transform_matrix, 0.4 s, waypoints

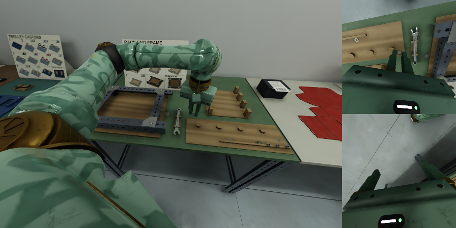R 341 -457 207, 0 -1 -100, 0 100 -1, 110. L 483 207 123, 1 0 -100, -23 97 -1, 14. Base. Head 42 46. Camera 179 54 448, 51 47 -72, 67 -74 0
right matrix: -1.000 -0.003 0.001 0.341 -0.003 1.000 -0.006 -0.457 -0.001 -0.006 -1.000 0.207; gripper: 0.110
left matrix: -0.973 -0.230 0.013 0.483 -0.231 0.973 -0.002 0.207 -0.012 -0.005 -1.000 0.123; gripper: 0.014
base: 0.000 0.000 0.000
head: 0.739 0.800

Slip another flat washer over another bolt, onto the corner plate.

right matrix: -1.000 -0.003 0.001 0.341 -0.003 1.000 -0.007 -0.457 -0.001 -0.007 -1.000 0.207
left matrix: -0.973 -0.231 0.007 0.454 -0.231 0.973 0.002 0.359 -0.007 0.000 -1.000 0.123; gripper: 0.012
head: 0.737 0.799
